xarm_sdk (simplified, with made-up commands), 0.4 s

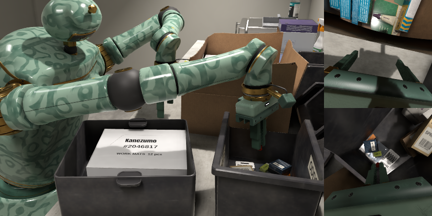R 774 -99 74, 13 1 -99, -52 -85 -8, 10. L 486 100 57, 0 0 -100, 0 -100 0, 110. Camera 730 -807 458, -25 88 -40, 96 27 -1
right.set_servo_cartesian([774.4, -98.7, 74.3, -175.7, -5.8, -32.1])
right.set_gripper_position(74)
left.set_servo_cartesian([485.7, 100.4, 57.2, -180.0, 0.1, 0.1])
left.set_gripper_position(850)

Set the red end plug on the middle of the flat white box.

right.set_servo_cartesian([766.7, -102.0, 100.5, -175.7, -5.8, -32.1])
right.set_gripper_position(59)
left.set_servo_cartesian([485.9, 100.4, 57.4, -180.0, 0.0, 0.1])
